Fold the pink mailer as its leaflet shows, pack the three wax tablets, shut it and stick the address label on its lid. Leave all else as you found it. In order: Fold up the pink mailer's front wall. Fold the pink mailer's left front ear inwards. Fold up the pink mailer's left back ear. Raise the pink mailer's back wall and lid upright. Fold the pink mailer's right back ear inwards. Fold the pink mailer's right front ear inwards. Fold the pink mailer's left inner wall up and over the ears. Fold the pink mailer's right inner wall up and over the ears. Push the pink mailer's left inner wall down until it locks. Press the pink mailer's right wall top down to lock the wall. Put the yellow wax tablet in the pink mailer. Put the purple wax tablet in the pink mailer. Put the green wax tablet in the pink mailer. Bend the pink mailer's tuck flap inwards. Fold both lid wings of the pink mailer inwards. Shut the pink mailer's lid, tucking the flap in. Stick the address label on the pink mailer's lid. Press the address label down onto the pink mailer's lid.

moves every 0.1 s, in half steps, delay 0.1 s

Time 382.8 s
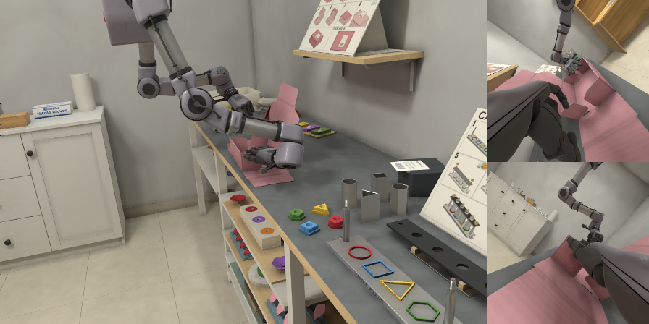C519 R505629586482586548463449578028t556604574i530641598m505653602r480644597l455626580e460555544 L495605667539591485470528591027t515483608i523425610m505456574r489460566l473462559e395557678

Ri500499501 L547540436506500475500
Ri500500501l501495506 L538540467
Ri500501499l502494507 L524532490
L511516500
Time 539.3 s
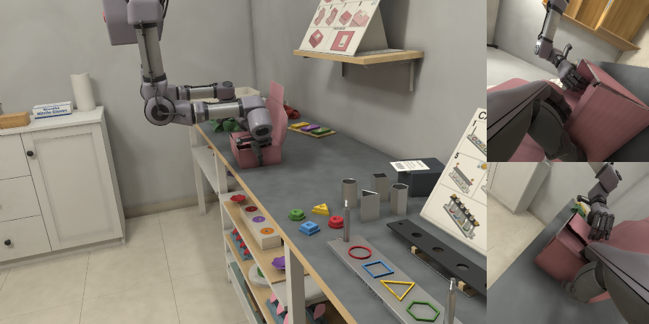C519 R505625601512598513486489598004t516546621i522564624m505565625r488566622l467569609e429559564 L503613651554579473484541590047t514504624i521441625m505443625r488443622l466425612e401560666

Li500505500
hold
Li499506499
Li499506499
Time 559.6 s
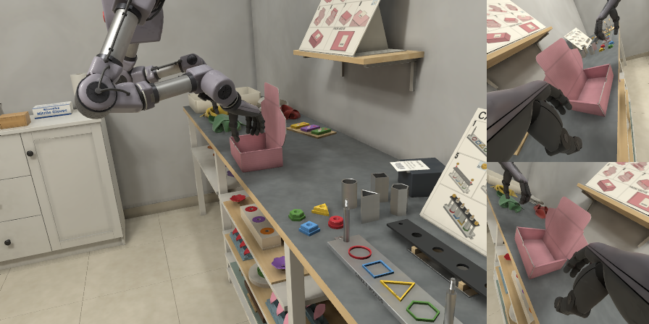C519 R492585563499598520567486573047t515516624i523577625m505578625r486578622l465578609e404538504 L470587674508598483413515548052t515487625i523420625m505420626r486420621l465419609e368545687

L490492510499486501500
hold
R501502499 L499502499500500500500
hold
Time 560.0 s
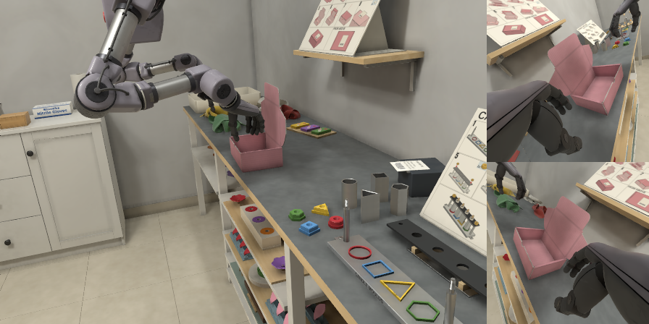C519 R492585564499598520567486572047t515516624i523577625m505578625r486578622l465578609e403538504 L468585676508598482408514538052t515487625i523420625m505420626r486420621l465419609e362540691

Lt500503500i500496501m500498500r500501500
Lt500510501i501490502m500492501r501513496l501506500
Lt500519500i502481500m500483500r502531480l505526493
Lt501521499i502482499m500478500r503538456l508542472
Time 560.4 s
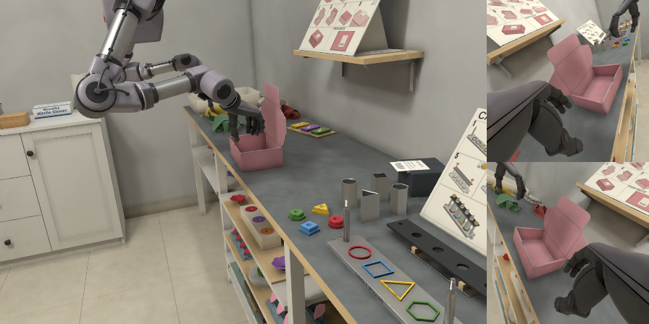C519 R492585564499598520567486572047t515516624i523577625m505578625r486578622l465578609e403538505 L468585676508598482409514538064t514493625i524412627m505415626r487427619l466423609e362540691

Lt501516497m500482499r501526452l507536457
Li501492498l503516459
Lm500496499r500501486l500501479
Lt500501500r500500495l500500493
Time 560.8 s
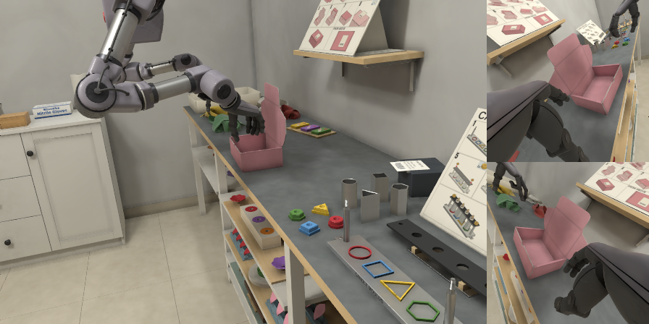C519 R492585564499598520567486572047t515516624i523577625m505578625r486578622l465578609e403538505 L468585676508598482409514538096t515512623i526396625m505395626r489460569l473463565e362540691

Ll500500497
Lt500497501i500502501m500502500l500500497
L492510508500488508500t500498501i500502501m500501500
L479526524500472523500m500501500
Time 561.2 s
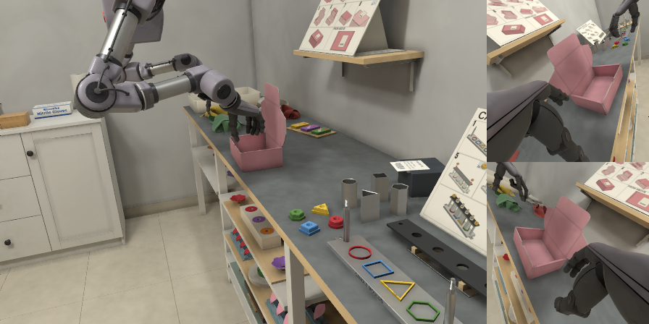C519 R492585564499598520567486572047t515516624i523577625m505578625r486578622l465578609e403538505 L467586676507598482408513537096t515511623i526395625m505395625r489460566l473463560e362540691

L467538535499456533500
L462542544499446535500i500499500
L458540548501438535500
L450540552504430535500
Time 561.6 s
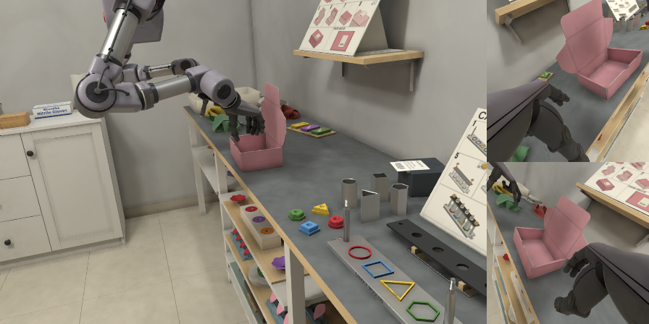C519 R492585564499598520567486572047t515516624i523577625m505578625r486578622l465578609e403538505 L460593684491598480400492505096t515510624i526396625m505395625r489460566l473462560e360540687

L445538555508422534500
L441536559510416533500
L438530559516412527500
L436522561521410521500
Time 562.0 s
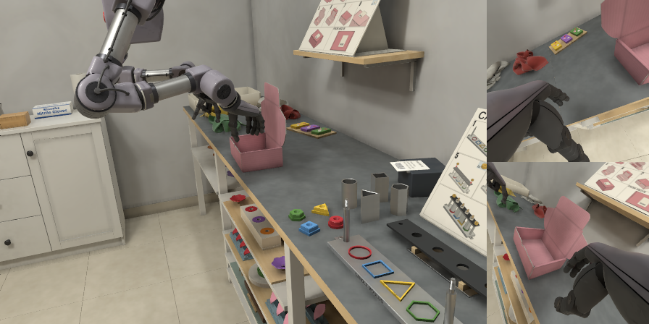C519 R492585564499598520567486573047t515516624i523577625m505578625r486578622l465578609e403538505 L448601695480595476418470450096t515510624i526396625m505395625r489460566l473462560e357539682

L436516555525412514500
L439508552528418508500
L443500548530426504500
L449494542533432501500
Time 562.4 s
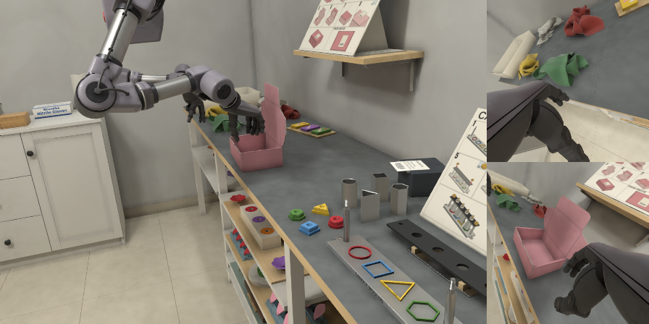C519 R492585564499598520567486573047t515516624i523577625m505578625r486578622l465578609e403538505 L435604707485597481466477409096t515510624i526396625m505395625r489460566l473462560e354539674

L452490537534438497500
L456488530534446494500
L466490523525462494500
L486494511511482497500
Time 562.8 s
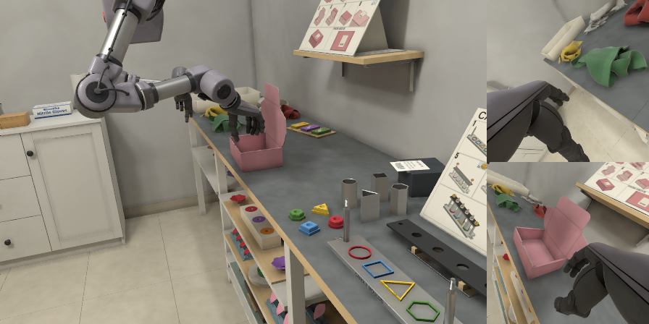C519 R492585564499598520567486573047t515516624i523577625m505578625r486578622l465578609e403538505 L425601715492600500508500400096t515510624i526396625m505395625r489460566l473462560e353539668

hold
hold
hold
B499500498
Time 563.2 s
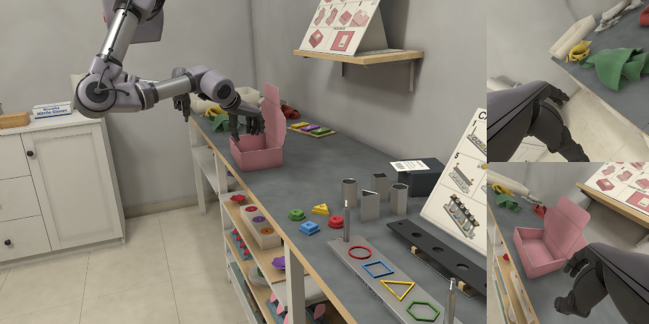C519 R493585564499598520567486573047t515516624i523577625m505578625r486578622l465578609e403538505 L424601716493600502513503401096t515511624i526396625m505395625r489460566l473462560e353539668

B497502493
B495504485
R499500501 B492507477
B489509469
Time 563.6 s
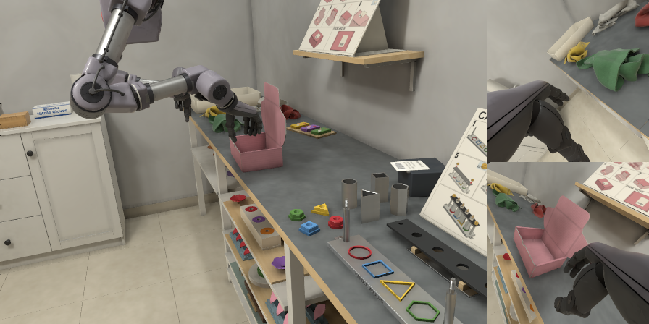C519 R490585562500598520570486571047t515516624i523577625m505578625r486578622l465578609e400538505 L426601716493600502510503400096t515511624i526396625m505395625r489460566l473462560e353539669

B486511462
B484513456
B482515449
B480517443
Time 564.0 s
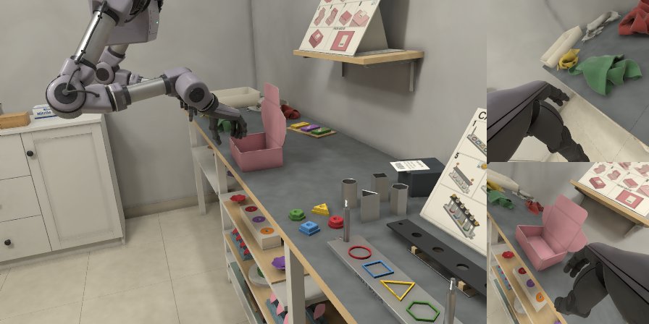C519 R477585557502598520577486562047t515516624i523577625m505578625r486578622l465578609e383538510 L432601717493600503498503400096t515511624i526396625m505395625r489460566l473462560e354539678

B478519437
B476521433
B474522427
B474523423
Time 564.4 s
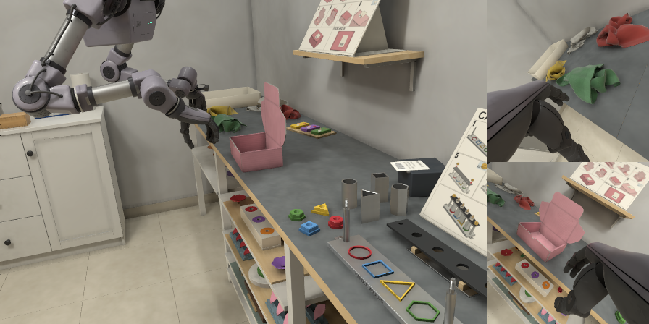C519 R456585552506598519587486546047t515516624i523577625m505578625r486578622l465578609e356538523 L441601718494600504479503402096t515511624i526396625m505395625r489460566l473462560e358539694

B473525419
B472526418
B471526416
B470526414
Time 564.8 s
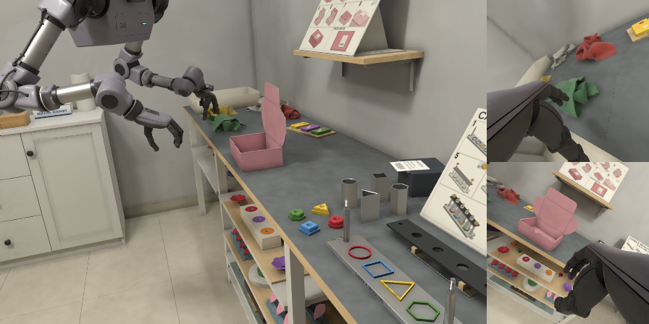C519 R429585552510598517596486524047t515516624i523577625m505578625r486578622l465578609e325538546 L454601716495600505457503410096t515511624i526396625m505395625r489460566l473462560e366539712

B470526413
B470526414
B471526415
B471527415
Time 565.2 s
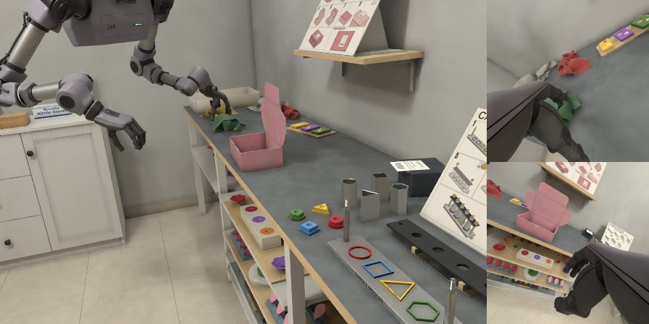C519 R397585559515598513599486496047t515516624i523577625m505578625r486578622l465578609e293538588 L467601710497600507433503426096t515511624i526396625m505395625r489460566l473462560e384539732

B472526418
B472525420
B474522426
B475521428
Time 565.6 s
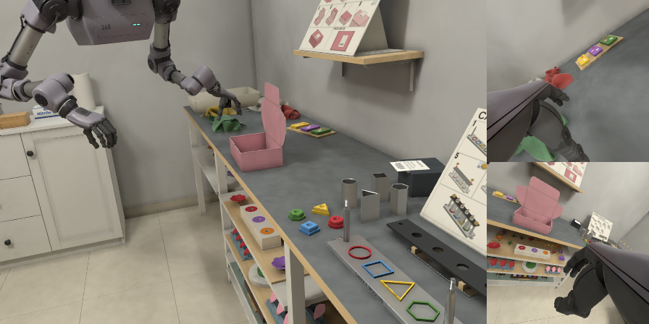C519 R376585571517598510596486476047t515516624i523577625m505578625r486578622l465578609e282538616 L476601704498600507419503441096t515511624i526396625m505395625r489460566l473462560e397539742

B477520433
B479519438
B481517445
B482515450
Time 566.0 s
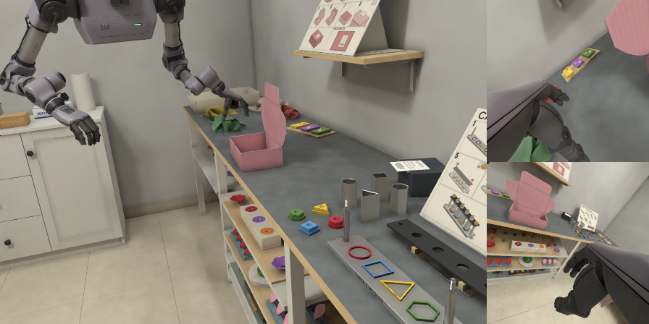C519 R359585585519598507590486458047t515516624i523577625m505578625r486578622l465578609e275538648 L482601696499600507409503458096t515511624i526396625m505395625r489460566l473462560e413539749

B485512457
B487510463
B490508472
B492506479
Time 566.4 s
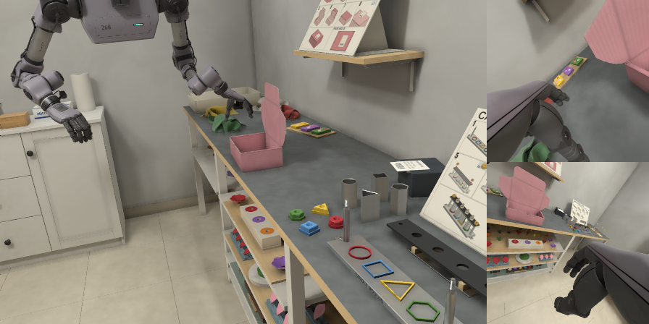C519 R349585595519598504584486447047t515516624i523577625m505578625r486578622l465578609e274538670 L486601691500600507405503469096t515511624i526396625m505395625r489460566l473462560e424539751

B495504486
hold
hold
hold
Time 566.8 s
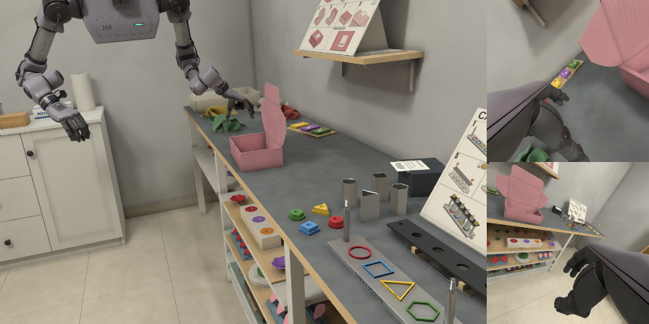C519 R347585598519598504582486445047t515516624i523577625m505578625r486578622l465578609e275538678 L486601689501600507404503472096t515511624i526396625m505395625r489460566l473462560e428539752

hold
hold
L549508530500494500500
L602516559500490500500
L634516578501488499500
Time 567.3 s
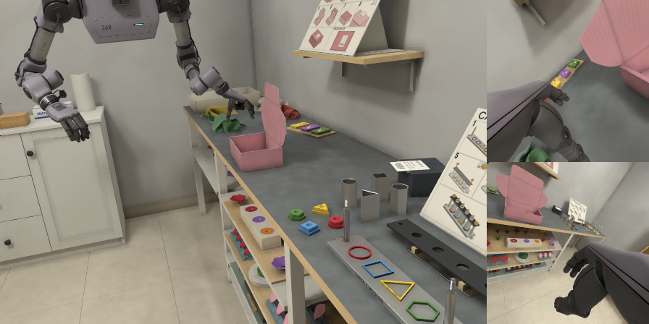C519 R346585598519598504582486445047t515516624i523577625m505578625r486578622l465578609e275538677 L489602691500600507404502471096t515511624i526396625m505395625r489460566l473462560e434537755

L627516574500486500500
L617518569500486500500
L624518571501488499500
L627516568501488499500
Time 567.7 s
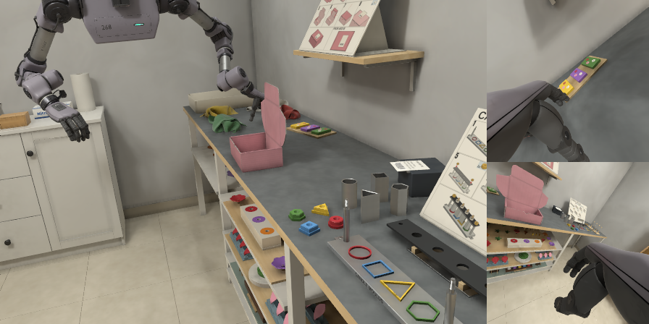C519 R347585598519598504582486445047t515516624i523577625m505578625r486578622l465578609e274538677 L516606708499600507408502462096t515511624i526396625m505395625r489460566l473462560e475512760

L629518561500486500500
L634516550500484500500
L627514537500484500500
L582510520
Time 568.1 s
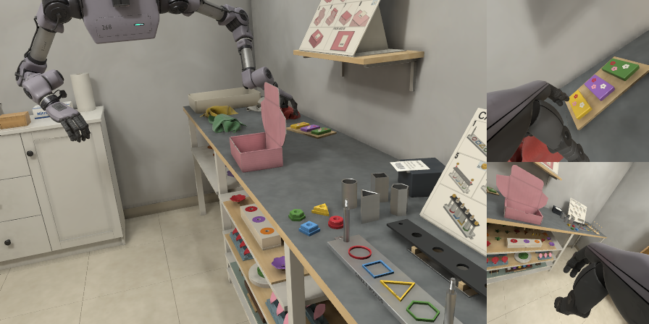C519 R347585598519598504582486445047t515516624i523577625m505578625r486578622l465578609e275538677 L543610721499600507412502453096t515511624i526396625m505395625r489460566l473462560e492501751

L530504507
L499502501501500499500
hold
L500506500
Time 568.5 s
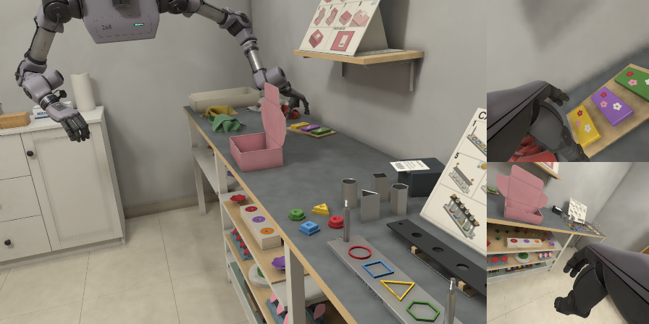C519 R347585598519598504582486445047t515516624i523577625m505578625r486578622l465578609e275538677 L554611724498600507414502449096t515511624i526396625m505395625r489460566l473462560e492505749

L514528506501502499500
L524550510501504499500
L514556506500504500500
L506544500
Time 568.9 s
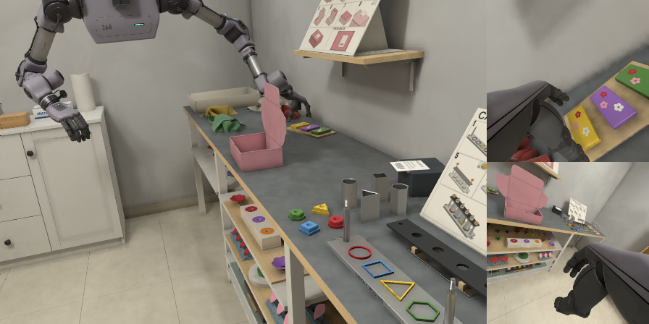C519 R347585598519598504582486445047t515516624i523577625m505578625r486578622l465578609e275538677 L557616725499600508414503450096t515511624i526396625m505395625r489460566l473462560e487515748

L501524499
L500510500
hold
hold
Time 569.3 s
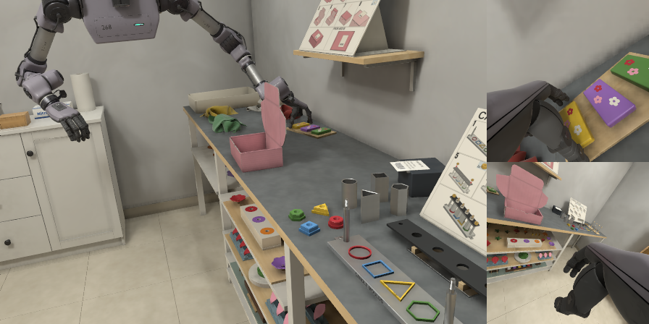C519 R347585598519598504582486445047t515516624i523577625m505578625r486578622l465578609e275538677 L557622725499600507413503451096t515511624i526396625m505395625r489460566l473462560e483523745

Lt500498501i500503501m500502500
Lt500494501i499506501m500505500
Lm500505500
Lt500495500i500504500m500505500
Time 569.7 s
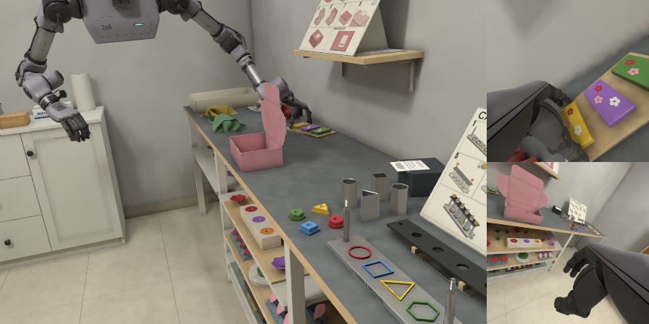C519 R347585598519598504582486445047t515516624i523577625m505578625r486578622l465578609e275538677 L557622725499600507413503451092t515507625i525400626m505398625r489460566l473462560e483523745

Lt500496500i500503500m500505500
Lt500496500i500503500m500505500
Lt499495500i500504500m500505500
Lm500505500
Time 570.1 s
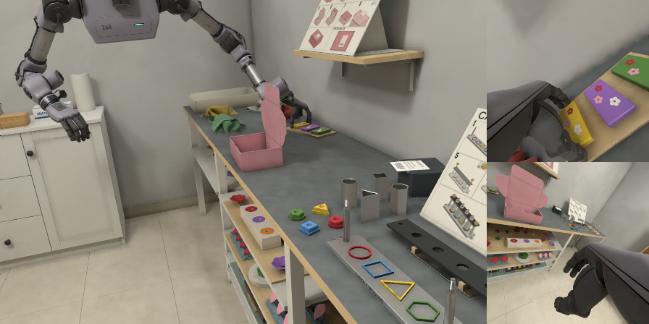C519 R347585598519598504582486445047t515516624i523577625m505578625r486578622l465578609e275538677 L557622725499600507413503451082t516502625i525404626m505404625r489460566l473462560e483523745

Lt500496500i500503500m500505500
Lt500501500i500503500m500501500
Li500503500m500499500
Lt500496500i500499500m500502500
Lt500490501i500501500m500504500r500499498l500500498
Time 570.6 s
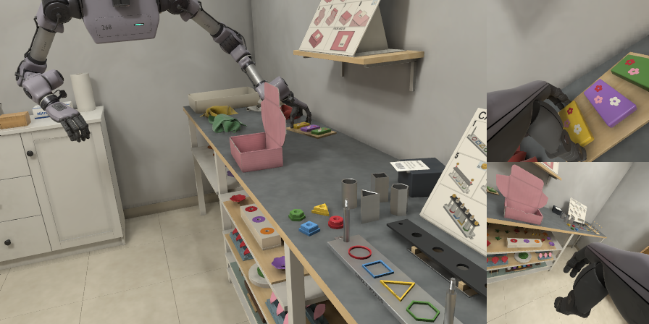C519 R347585598519598504582486445047t515516624i523577625m505578625r486578622l465578609e275538677 L557622725499600507413503451079t515501624i525408626m505407625r489460566l473462560e483523745

Lt501485501i500503501m500506500r500500497
Lt500487501i500505501m500507500r500500497l500500497
Lr500500497
Lt500489500i500506500r500500497l500500498
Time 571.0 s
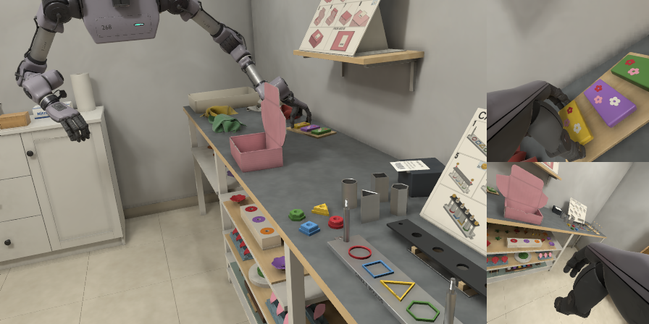C519 R347585598519598504582486445047t515516624i523577625m505578625r486578622l465578609e275538677 L557622725499600507413503451076t515498625i525407626m505407625r489460563l473462558e483523745

Lr500500497l500500498
Lr500500497l500500498
hold
L499496499r500499497l500499498
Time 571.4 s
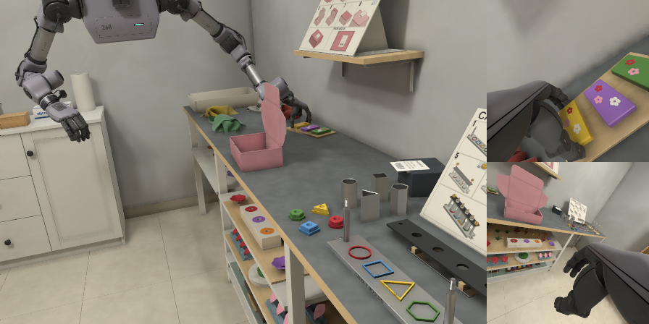C519 R347585598519598504582486445047t515516624i523577625m505578625r486578622l465578609e275538677 L557622725499600507413503451076t515498624i525408626m505407625r489460560l473462555e483523745

L496476499
L486454497
L448442490500506500500t501488501r500499499l500499498
L405446479500510500500
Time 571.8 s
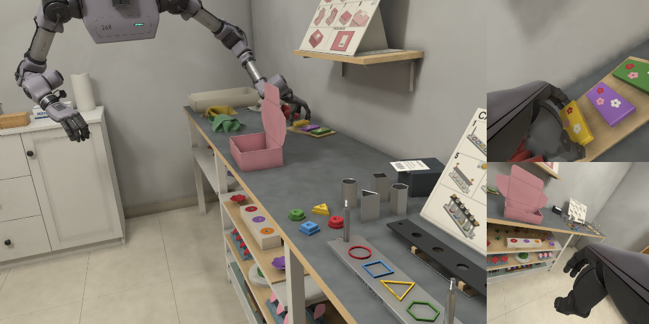C519 R347585598519598504582486445047t515516624i523577625m505578625r486578622l465578609e275538677 L555616724500600507413503451076t515498624i525408626m505407625r488459557l473462553e488510750

L376462466500512503500
L369474453500512503500r500499499l500499499
L369480445499512501500
L373482441499510501500
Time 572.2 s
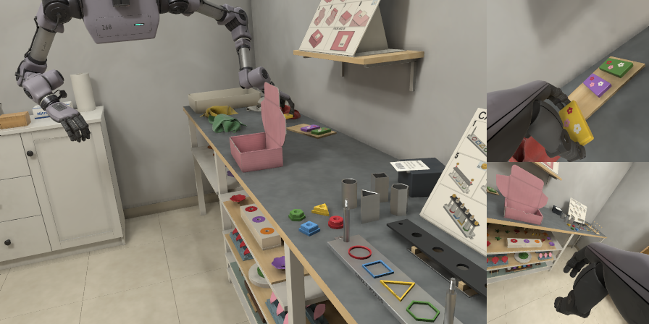C519 R347585598519598504582486445047t515516624i523577625m505578625r486578622l465578609e275538677 L533608718500600508409503458076t515498625i525408626m505407625r488458556l472461551e489500754

L373482435499510501500
L373482432499510501500
L376482429500512500500
L385484422500512500500
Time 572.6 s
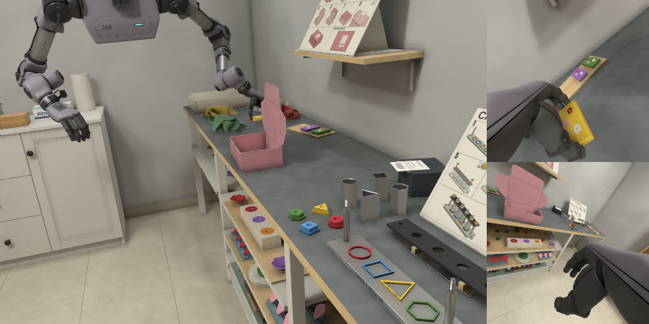C519 R347585598519598504582486445047t515516624i523577625m505578625r486578622l465578609e275538677 L507604705500600507406503465076t515498625i525408626m505407625r488457556l472460551e464518762

L412488398500512500500
L445492377499512501500
L486498364499512501500
L513500360500512500500
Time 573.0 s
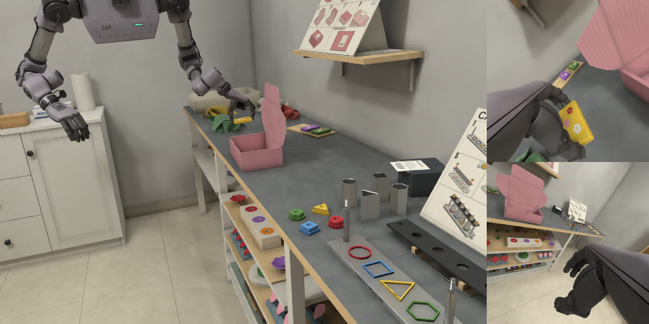C519 R347585598519598504582486445047t515516624i523577625m505578625r486578622l465578609e275538678 L488601684501600507404503473076t515498625i525408626m505407625r488457556l472460551e429542748

L526502361500510500500
L528502361499510501500
L528504361499510501500
L528502361500510500500
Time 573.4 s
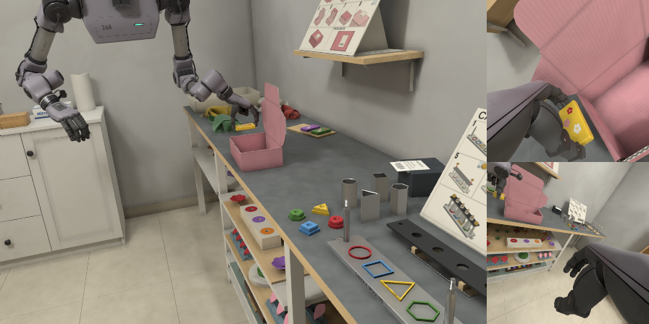C519 R347585598519598504582486445047t515516624i523577625m505578625r486578622l465578609e275538678 L493602655501600508402503481076t515498625i525408626m505407625r488457556l472460551e428557718

L528502361500510500500
L528502361499512499500
L528502361499512499500
L526502373497510500500
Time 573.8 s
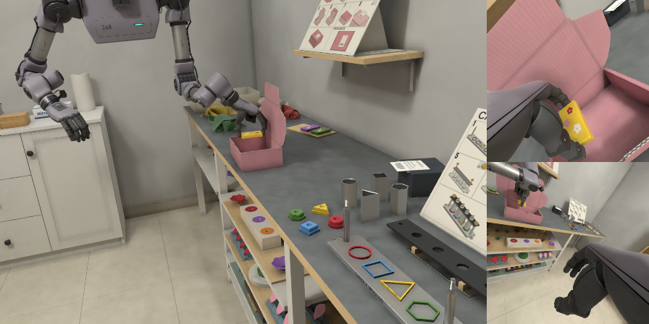C519 R347585598519598504582486445047t515516624i523577625m505578625r486578622l465578609e275538678 L499602626502600508401503488076t515498625i525408626m505407625r488457556l472460551e433560690

L516500417
L506500472
L500502503500500500500
hold
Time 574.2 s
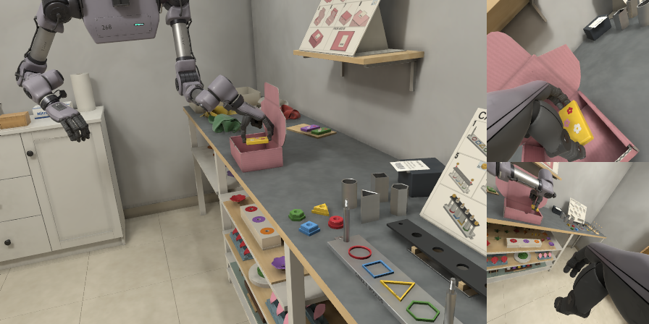C519 R347585598519598504582486445047t515516624i523577625m505578625r486578622l465578609e275538677 L503603608502600507400502493076t515498625i525408626m505407625r488457556l472460551e437557675

L500506500
L499542501
L499580501
L499586501
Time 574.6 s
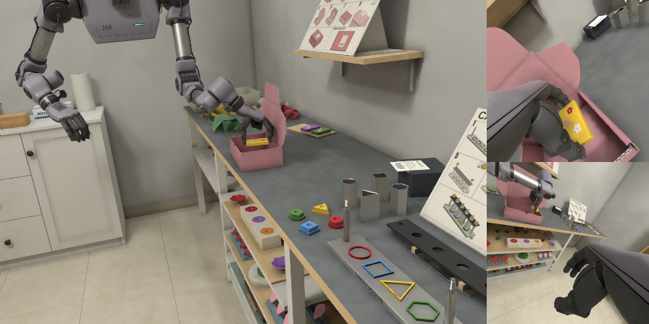C519 R347585598519598504582486445047t515516624i523577625m505578625r486578622l465578609e275538677 L503606608502600507400502493076t515498625i525408626m505407625r488457556l472460551e437557675

L500572500
L500552500
L500536500
L500518500
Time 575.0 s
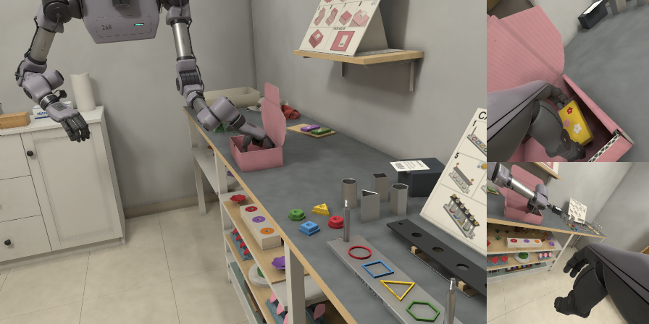C519 R347585598519598504582486445047t515516624i523577625m505578625r486578622l465578609e275538677 L503622608502600507400502493076t515498625i525408626m505407625r488457556l472460551e438557673

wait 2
Lt501491501i500504501m500505500
Lt500497500i500501500m500502500
Lt500501500i500499500m500499500
L500502500
Lt500501500i500499500m500499500
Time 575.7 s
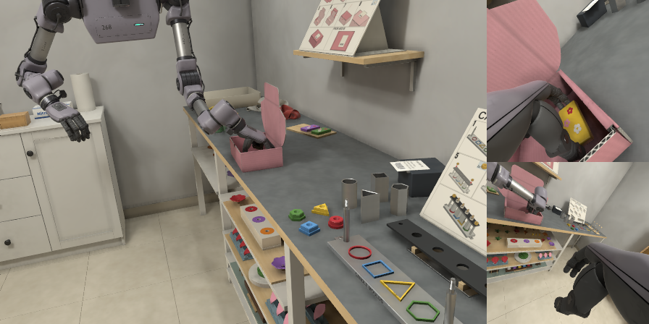C519 R347585598519598504582486445047t515516624i523577625m505578625r486578622l465578609e275538677 L503624608502600507400502493078t515499625i525407626m505407625r488457556l472460551e438557673

Li500499500m500499500
Lt500503500i500497500m500497500
Lt500505500i500495500m500494500r500501503l500501502
Lr500501505l501502505
Lt500503500i500497500r500501506l501502506
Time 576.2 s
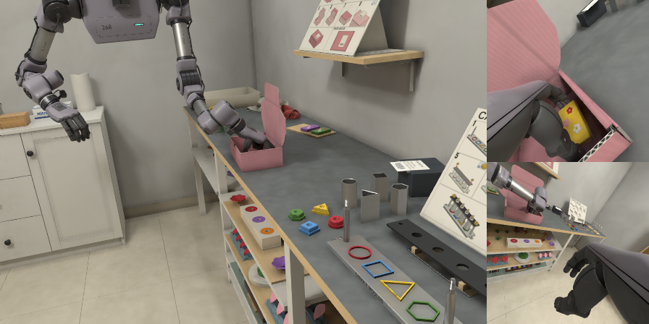C519 R347585598519598504582486445047t515516624i523577625m505578625r486578622l465578609e275538677 L503624608502600507400502493085t515503625i525403626m505403625r488458556l472460551e439557673

Lr500501506l500501505
Lr500501505l500500504
Lr500501504
hold
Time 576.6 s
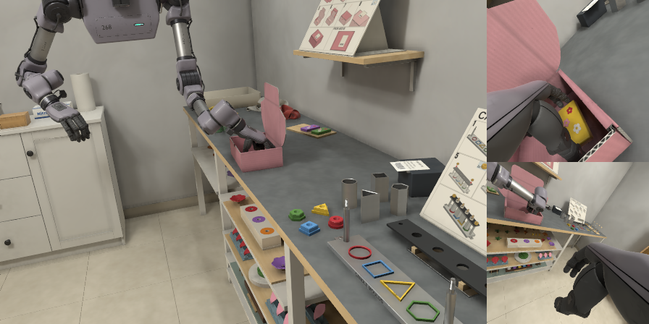C519 R347585598519598504582486445047t515516624i523577625m505578625r486578622l465578609e275538677 L503624608502600507400502493091t514506625i525400626m505400625r489459564l473462558e438557673

hold
L499440501
L497388511
L490384549500496500500
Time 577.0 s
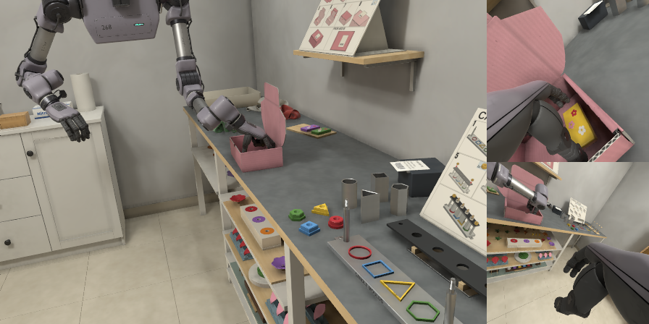C519 R347585598519598504582486445047t515516624i523577625m505578625r486578622l465578609e275538677 L503616608502600507400503493091t514506625i525400626m505400625r489460566l473462559e438557674

L480420593501492501500
L473460626501490501500
L470486637501490499500
L470498643501490499500
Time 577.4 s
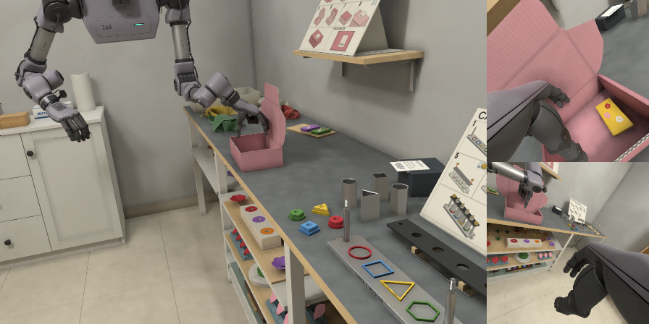C519 R347585598519598504582486445047t515516624i523577625m505578625r486578622l465578609e275538677 L498602628502600506401502488091t514506625i525400626m505400625r489460566l473462559e433560690

L470500646501488501500
L470500646501488501500
L472498641501490501500
L472498641501490501500
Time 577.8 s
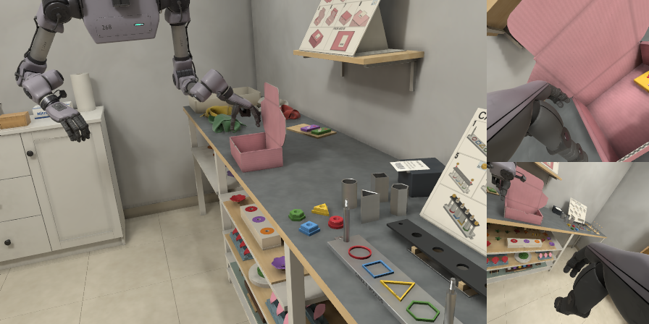C519 R347585598519598504582486445047t515516624i523577625m505578625r486578622l465578609e275538677 L491601662501600507402502479091t514506625i525400626m505400625r489460566l473462559e426554725

L476498640501488499500
L499502637501488499500
L531506622501488501500
L579510593501488501500
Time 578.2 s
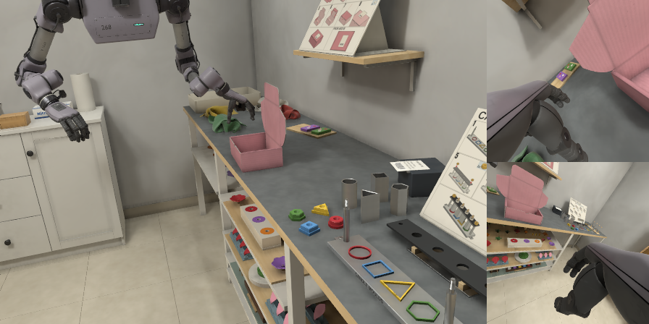C519 R347585598519598504582486445047t515516624i523577625m505578625r486578622l465578609e275538677 L488602687501600507404503472091t514506625i525400626m505400625r489460566l473462559e428543747

L616514562500490500500
L636518542500490500500
L641516540501490499500
L637516538501490499500
